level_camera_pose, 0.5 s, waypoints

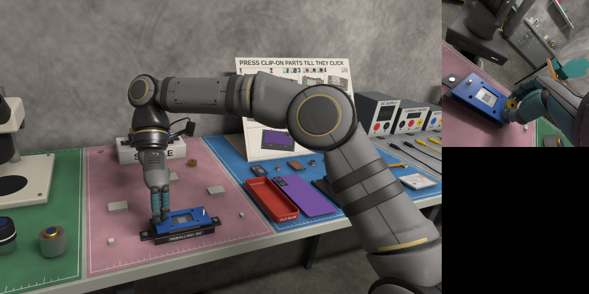R -86 355 451, 0 100 0, 20 0 -98, 18, tips 14 23 105, 20 53 105, 6 54 105. Base. Camera 407, 3 43 90, 100 -7 0
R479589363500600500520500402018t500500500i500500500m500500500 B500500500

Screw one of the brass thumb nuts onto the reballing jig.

R479589363500600500520500402004t500512497i499495498m500494498
